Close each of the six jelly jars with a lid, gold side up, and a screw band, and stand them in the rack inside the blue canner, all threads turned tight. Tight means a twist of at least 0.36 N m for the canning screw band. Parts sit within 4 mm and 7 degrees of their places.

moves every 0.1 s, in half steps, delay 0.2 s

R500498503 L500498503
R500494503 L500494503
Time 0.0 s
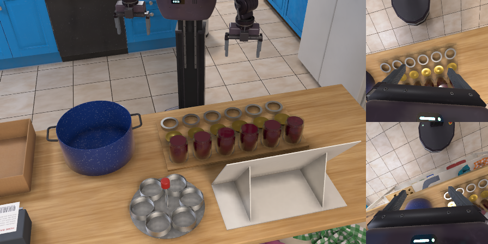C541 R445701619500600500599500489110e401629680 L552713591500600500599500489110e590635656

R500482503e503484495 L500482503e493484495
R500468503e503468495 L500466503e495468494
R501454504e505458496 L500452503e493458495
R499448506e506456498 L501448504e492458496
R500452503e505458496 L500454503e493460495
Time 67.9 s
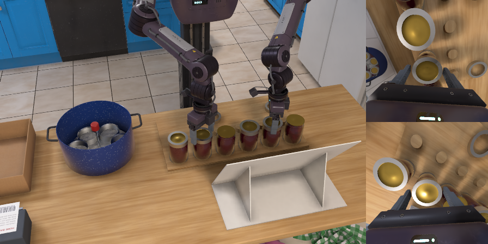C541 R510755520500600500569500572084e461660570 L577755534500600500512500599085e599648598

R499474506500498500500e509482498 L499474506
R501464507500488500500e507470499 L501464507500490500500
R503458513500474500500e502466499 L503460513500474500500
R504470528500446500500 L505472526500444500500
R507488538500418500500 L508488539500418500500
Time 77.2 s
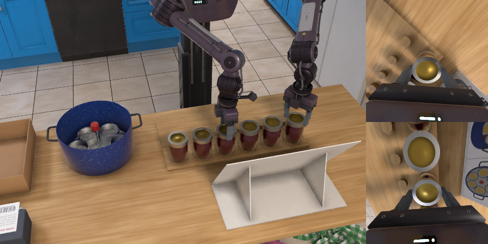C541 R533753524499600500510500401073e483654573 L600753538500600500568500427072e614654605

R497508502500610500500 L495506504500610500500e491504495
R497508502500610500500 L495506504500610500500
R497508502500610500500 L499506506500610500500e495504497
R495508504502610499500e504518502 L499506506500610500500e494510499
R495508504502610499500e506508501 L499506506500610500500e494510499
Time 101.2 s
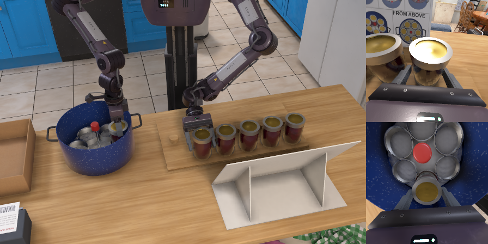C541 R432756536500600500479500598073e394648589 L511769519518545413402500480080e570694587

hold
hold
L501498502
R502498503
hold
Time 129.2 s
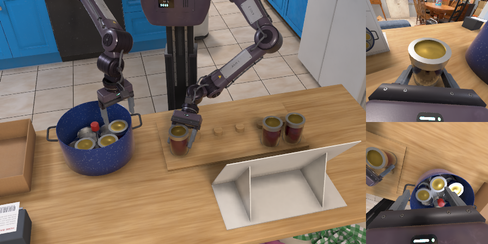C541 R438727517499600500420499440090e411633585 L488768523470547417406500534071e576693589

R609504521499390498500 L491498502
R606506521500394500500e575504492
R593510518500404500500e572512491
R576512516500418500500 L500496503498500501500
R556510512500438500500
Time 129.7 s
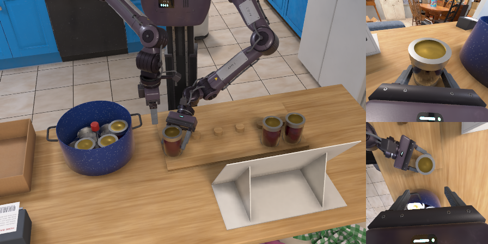C541 R470728522500600500521500402090e428632583 L482769523465545418408500539071e572695588

R539508510499458498500
R523504507500474497500
R509502505502486499500
R504500505500494500500
hold
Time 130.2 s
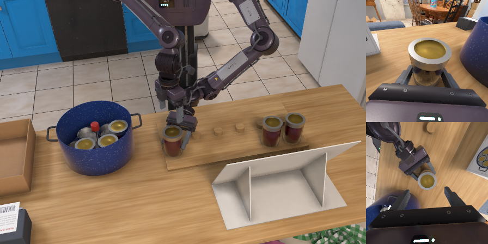C541 R483731524500600500561500421090e439633583 L482769523465545418408499539071e572695588

hold
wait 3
R495498504 L500496500
hold
hold
R497498502 L498498501
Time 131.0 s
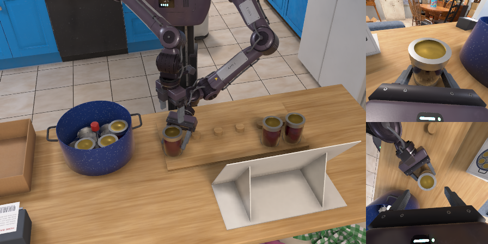C541 R483731524500600500563500423090e440633583 L482769523465545418408499539071e572694588

hold
R498502504
R498512504
R497524502
R496546501
R497568502
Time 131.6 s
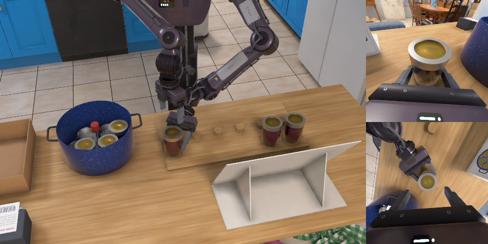C541 R483732524500600500563500423090e440634582 L483769523465545418408499539071e572695588

R500576503
R497574502
R498554504
R498532504499498498478
R500512503
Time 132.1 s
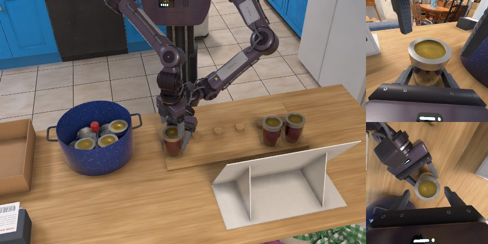C541 R483750524500600501563501423090e442645580 L483769523465545418408499539071e572694588

R498502504
hold
hold
hold
R497498505500502500500
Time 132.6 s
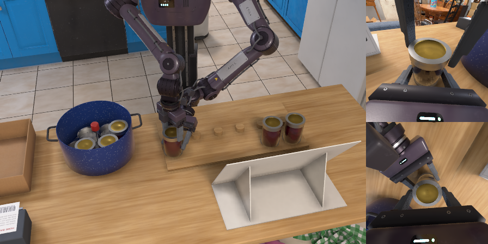C541 R483754524500600500564500423075e443648580 L482769523465545418408499539071e572695588

R498498504500510500494
R498498504501522502500
R498498504500542500500e499526498
R498500504500562500500
R495500504500580500500 L498498501
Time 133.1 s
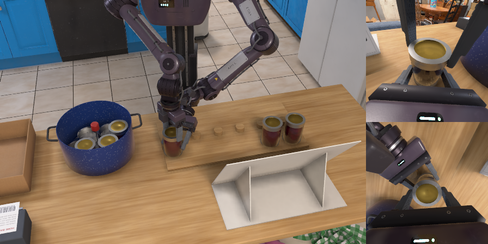C541 R483754524500600500558500418073e443648580 L482769523465545418408499539071e572694588

R495500504500596500500
R497500505500604500500
R497498505503606500500
R497498505502606499500
R497498505502606499500
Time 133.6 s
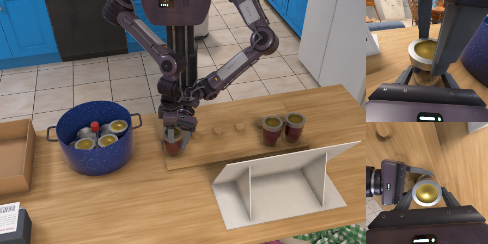C541 R483754524500600499493499400073e439655579 L482769523465545418408500539071e572694588

R498498507502606499500
R498498507502608499500 L498496501498500501500
R498498507502608499500e508512501
R499498506502606499500
R499498506502606499500e511504501
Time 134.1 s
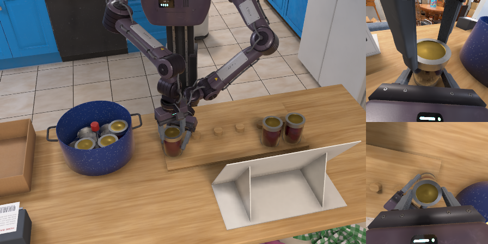C541 R483755524500600499407500463073e438662579 L482769523465545418408500539071e572694588

R499498506502606499500e511500501
R499498506500606500500e510502503
R499498506500606500500e508504504
R499498506500608500500e511502501
R499498506500608500500e513500500
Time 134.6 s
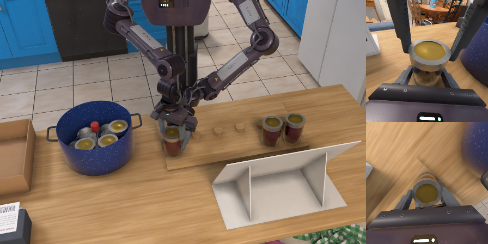C541 R483755524500600500419500559073e438662579 L482769523465544417408500539071e572695588

R499498506500604500500
R499498506500600500500e511504501
R497498505500592500500
R498500504500576500500e511500501
R495500504502554499500
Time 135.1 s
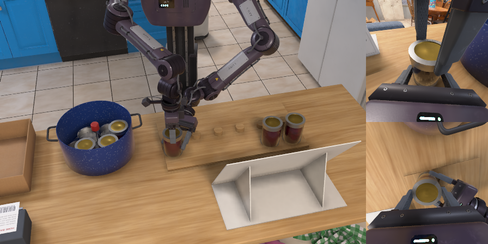C541 R483755524500600500504500600073e439662579 L482769523464544418409499540071e572694588

R498498504500532500500
R497498505500518500500
hold
hold
R497498505500506500490 L502498499500494500519
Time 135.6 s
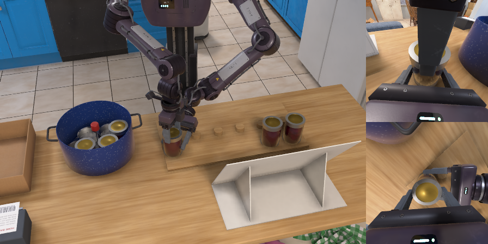C541 R483755524500600500543500590073e438662579 L482769523463544419409500542071e573695588

hold
hold
hold
hold
hold
R498496504 L498500507
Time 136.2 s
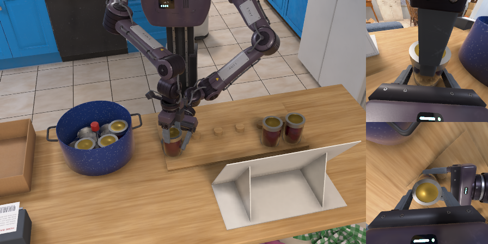C541 R483755524500600500545500589072e438662579 L483769522463544418409500541081e573695588

R498486504500496500500 L503494513
R498470504500494500500 L507488525
R497442502500492500500e503460500 L516476543
R495414504500488500500e500430500 L527468560500498500490
R491390505499484498500e491408505 L543472558502496499500
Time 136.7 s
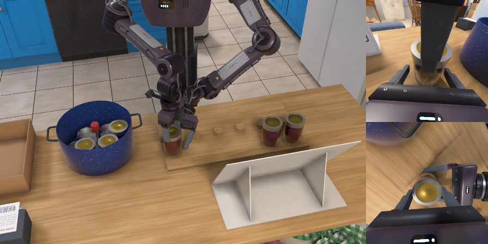C541 R483754524500600500545500589072e437661579 L483768524465544418408500539090e574694588

R481382505500482500500e492406512 L559482545503492498500
R458388502498482501500e480412516 L582488529504486499500
R436402502498482501500e461422521 L603496518506480498500
R405430506500484500500e438442521 L614500515506478498500
R385456507500486500500e425464521 L614498515504476499500
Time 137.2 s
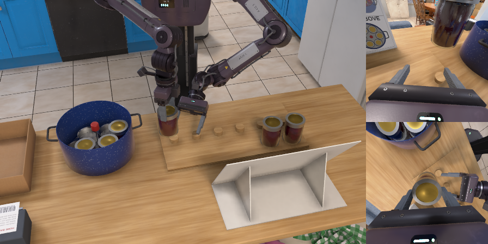C541 R480729524500600500532500595072e432638581 L495762537469547417406499535089e586689593

R374480508500488500500e421480522 L615498516504476499500
R373492507500490500500e425490524 L616498518504476499500e557482562
R374496508500492500500e430496525 L618496517502476499500
R375498510500492500500 L620498517502476499500
R374498508500492500500 L620496517499476498500
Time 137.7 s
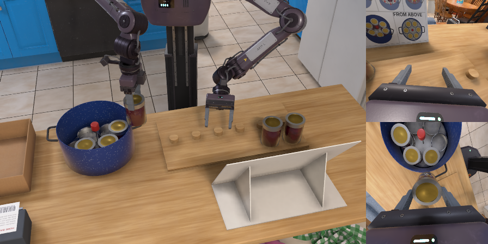C541 R452716525500600500519500598072e410627588 L527762540487551415401499514080e602682606

R373498507500492500500 L616496518499476498500
R374496505500492500500 L605498516499478498500
R375496507500492500500 L594496512499480498500
R387498508498492501500 L571496510497484500500
R403498506498494501500 L547498508497490500500
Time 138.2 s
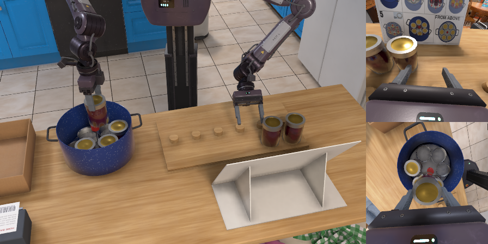C541 R414716526501600500510500599072e393628596 L562761545509552415401500490080e613675621

R430500505500496500500 L528498506499494498500
R455506505 L517498505
R480508503500498503500
R492506503
R501502504500500500500
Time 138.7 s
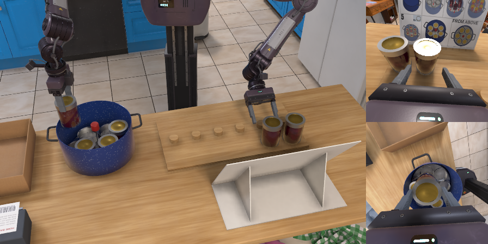C541 R390718527501600500505500600072e386630600 L574761546517551415402500481080e615672626

hold
L500498503
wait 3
R502494503
R505494503 L501500502
hold
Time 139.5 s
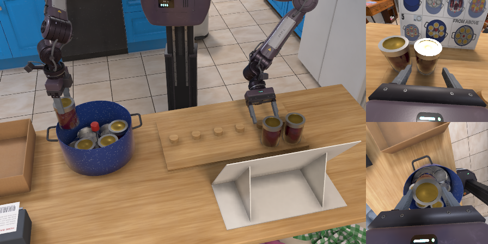C541 R389719527500600500505500600072e386630600 L574761546517551415402500481080e615672626

hold
hold
R500508503 L502500499
R501524504 L503504495497498500500
R501548504e496536488 L505510483
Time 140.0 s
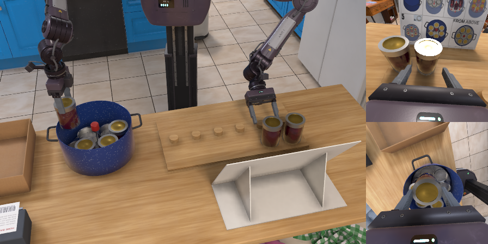C541 R390719527500600500505500600072e386630600 L575761546517551415402500481080e615672626

R502570503e492554486 L504516476497500500500
R501588504e495568481 L508518468494500499500
R501594504e501566482 L507520467494500499500
R501584504e506558482 L506518469494500499500e484516470
R501564502e510550484 L507514477494500499500
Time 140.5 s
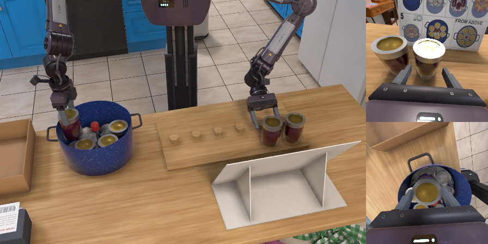C541 R390735527500600500504500600072e384641598 L576764540518548414402500480080e613675622

R502548503 L506510482
R501536504 L504506492
R501522504 L502502496499500498500
R500512503500500500510 L500502497499500498475
R501504504500500500505
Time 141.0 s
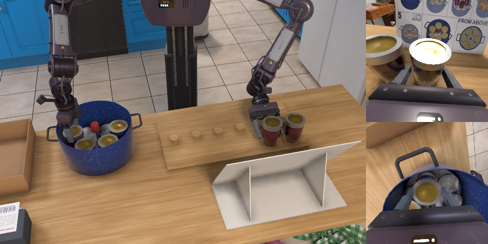C541 R390754527500600500505500600072e385653595 L578768533518545412402500480080e610678617

hold
hold
hold
hold
R500496503
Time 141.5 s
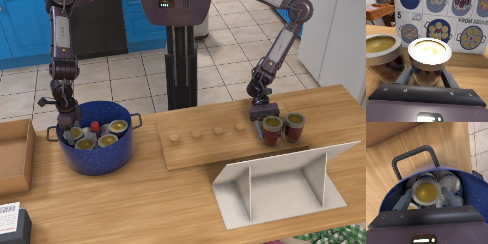C541 R391756527500600500505500600077e385654595 L578769533518544412402500480071e610679617

R500486503 L488494502
R500472503 L473492498
R498446504 L445488495500504500500
R498422504500498500500 L423488492501510502500
R505406503500492500500 L400490493503516500500
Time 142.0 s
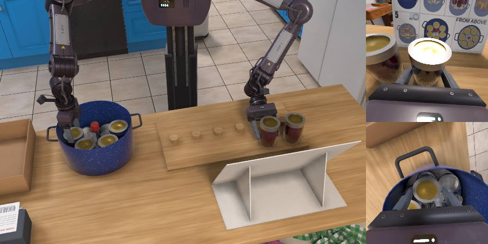C541 R391752527500600500504500600077e385653595 L574769532518545412402500480070e609679616

R517404505500480500512 L386492491503520500500e471514460
R538422503500454500500 L379492489503524500500e464514455
R561446503500426500500 L379496489503524500500
R580470501500404500500 L380498490501524502500
R591488499500392500500 L380496490500524500500
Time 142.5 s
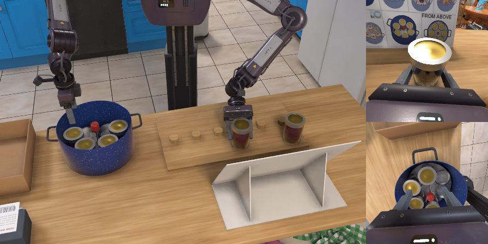C541 R395731527500600500486500599077e383641598 L548767529504548412400500496070e602683607

R595498501500388500500e552478469 L380494490498524501500
R595498501500386500500e556474471 L379494492498524501500
R595498501500386500500 L379494492498524501500
R592498501500388500500e556494471 L381494492496524501500e439516462
R592500501500388500500 L391496494494522502500
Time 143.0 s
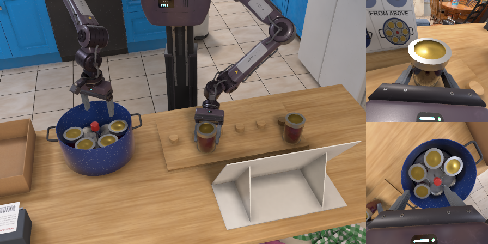C541 R422727526500600500405500530089e394633593 L511768525482548414402500520070e590689597

R594500502499386498500e560500473 L404496495494518502500
R595498501499386498500e563500476 L428500496496514501500
R595498501500386500500e571500477 L450502498496510501500
R595500501500386500500e574504477 L474504503
R595502501500386500500 L490502503498502501500
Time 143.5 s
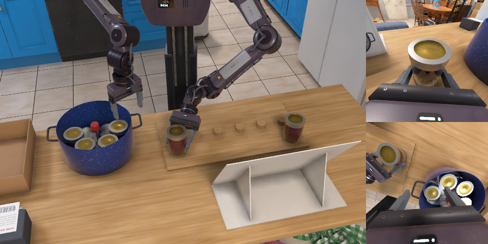C541 R447727525500600500428500430089e408631587 L485768523467545417407500537070e575694589

R594506500499388498500e580506485 L497498502
R590508500499392498500e581514487 L500496503
R578512502500404500500 L500496503500500500500
R565512502500420500500
R545508502499442498500
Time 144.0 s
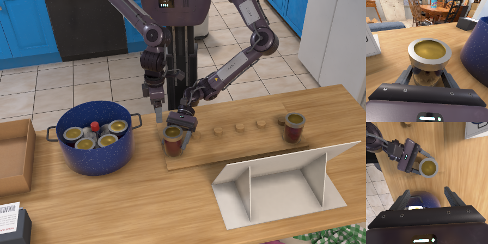C541 R473729524500600500525500403089e429631583 L483769523465544417408500538070e572695588

R530504502499460498500
R515500503500478500500
R505500503500490500500
R500500503499496498500
hold
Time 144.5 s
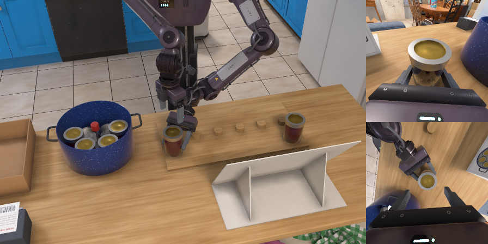C541 R483731524500600500563500422089e441632583 L483769523465544417408500539070e572695588

R498498504500500500500
hold
hold
hold
hold
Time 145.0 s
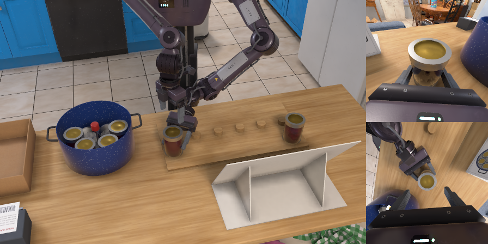C541 R483731524500600500564500423089e441632583 L483769523465544417408500538070e572695588

hold
R495498504 L497496502
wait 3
R498510504
R498526504
R497548502
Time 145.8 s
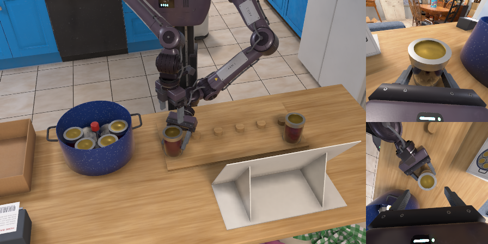C541 R483731524500600500564500423089e441632583 L483769522465544417408500538070e572695588

R497566502
R497576502
R497572502e508564488
R498554504e503554490
R497532505499500498478e505536496
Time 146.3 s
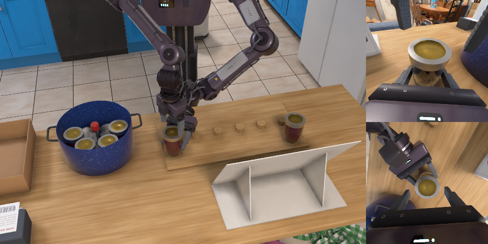C541 R483746524500600500564500423089e443641581 L483769522465544417408500538070e572695588

R498512504e507518499
R498502504e504512499
hold
hold
hold
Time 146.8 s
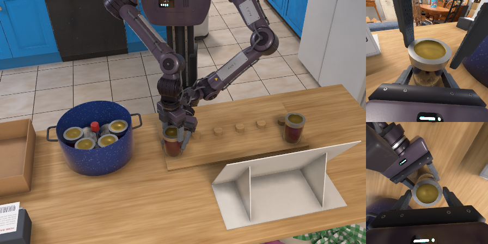C541 R483754524500600500564500423081e442648580 L483769522465544417408500538070e572695588

R498498504500502500500
R498498504500510500500
R498498504500520500500
R498498504500540500500
R498498504500562500500e496536498
R497500505500582500500
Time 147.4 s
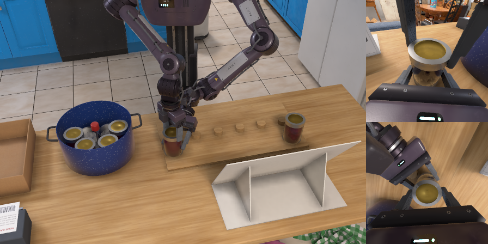C541 R483754524500600500558500418073e442649579 L482769523465544417408500539070e572695588

R495500504500596500500
R495498504500602500500
R497498505500606500500
R498500504500608500500
R498500504502606499500
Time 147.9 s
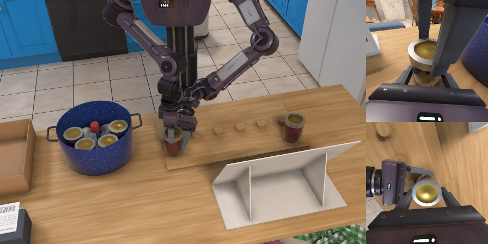C541 R483754524500600500493500400073e439656579 L482769523465545417408500539070e572695588

R497498505502606499500
R498498507500606500500e505514503
R498498507500606500500e508506501
R499498506500606500500e511504504
R499498506502606499500e513504500
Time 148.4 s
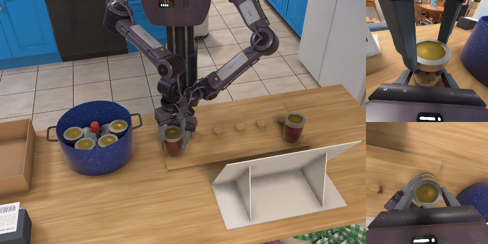C541 R483755524500600500407500463073e438662579 L482769523465545417408500539070e572695588

R498498504502608499500e511502501
R498498504500608500500e511502501
R498498504499606498500
R498498507499606498500e503506500
R497500505500608500500e511500501
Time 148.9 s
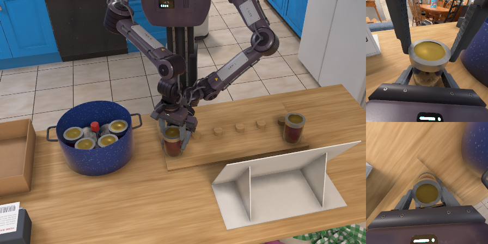C541 R483755524500600500419500559073e439662579 L483769522465544417408500539070e572695588

R498498504500606500500e513502500
R499498506500602500500e508506501
R500498503500588500500e511500501
R498498504499574498500
R498498504497554500500
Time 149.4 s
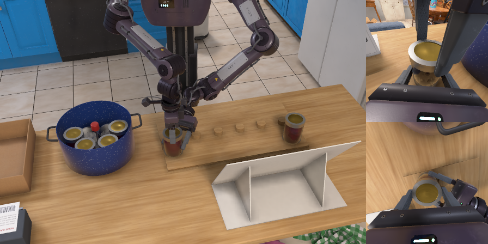C541 R483755524500600500496500600074e439662579 L482769523465544417408500539070e572695588

R497498502500536500500
hold
R497498505500508500500
L500496503497496500500
hold
